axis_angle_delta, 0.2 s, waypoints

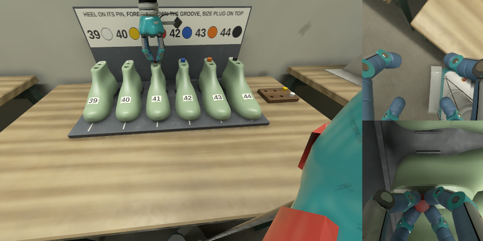R 598 -316 146, 0 0 -100, -16 99 0, 10, tips 0 -12 122, 12 0 123, 0 12 122, -12 0 122. L 385 325 224, 31 0 -95, 71 -66 23, 65, tips 0 39 123, 39 0 123, 0 -39 123, -39 0 123. Base. Head -40 43. Camera 139 -54 310, 56 -47 -68, -65 -76 0

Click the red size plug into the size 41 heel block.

right position: 0.0 0.1 -0.5; gripper: 0.0; thumb: 0.0 2.6 -2.0; index: -3.7 0.0 -3.4; middle: -0.1 -3.6 -3.2; ring: 3.7 0.0 -3.2
left position: 0.0 0.0 0.0; gripper: 6.5; thumb: 0.0 -0.1 0.0; index: 0.0 0.0 0.0; middle: 0.0 0.1 0.0; ring: 0.0 0.0 0.0
base: 0.0 0.0 0.0
head: 0.1 0.0
